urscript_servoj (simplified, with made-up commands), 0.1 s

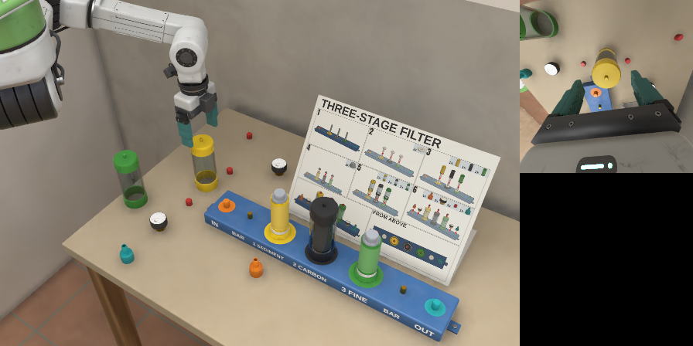R joints -46 87 107 111 -81 -75 31, 716 -57 180, 0 0 -100, 99 -13 0, 84. Torso joints 503. Base. Camera -144 -689 1002, 65 35 -68, 45 -89 -3
servoj([-0.8093, 1.5220, 1.8683, 1.9294, -1.4161, -1.3091, 0.5496])
rq_move(26)
set_torso([0.503])
set_base([0.000, 0.000, 0.0000])

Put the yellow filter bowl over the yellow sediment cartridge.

servoj([-0.8028, 1.4766, 1.9058, 1.9001, -1.3658, -1.2862, 0.5555])
set_base([0.000, 0.000, -0.0002])
